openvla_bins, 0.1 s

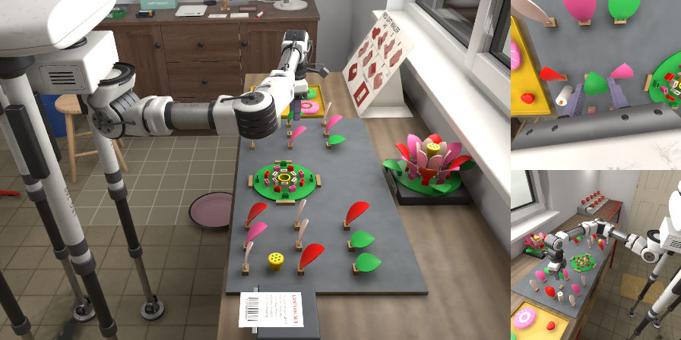R 124 -179 1340, 4 82 57, 17 56 -81, 42. Base. Camera 733, -3 -82 -57

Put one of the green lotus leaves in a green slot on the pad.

124 136 117 127 97 105 91 128 128 128
